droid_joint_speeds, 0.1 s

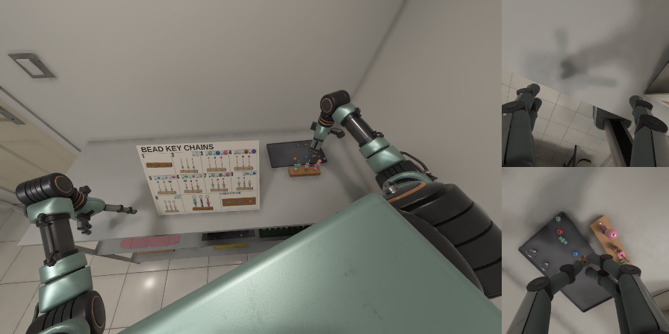R joints 12 53 91 53 -102 -127, 454 -520 914, 0 -1 -100, -61 79 -1, 4, tips 0 -12 146, 12 11 147, -12 7 146. L joints 23 17 90 17 -113 90, 522 340 876, 0 0 -100, 0 -100 0, 126, tips 0 75 145, 12 -74 147, -12 -74 147. Torso joints 734. Base. Camera 119 -33 1486, 52 -26 -81, -44 -90 0

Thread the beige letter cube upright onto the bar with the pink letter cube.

[-0.30, 0.19, 0.70, 0.29, -0.06, 0.40, 1.00, 0.000, 0.000, 0.000, 0.000, 0.000, 0.000, 0.000, 0.000, 0.000, 0.01, -0.01, -0.01, -0.01, 0.00, 0.00, 0.00, 0.000, 0.000, 0.000, 0.000, 0.000, 0.000, 0.000, 0.000, 0.000, 0.000, 0.000, 0.000, 0.00]
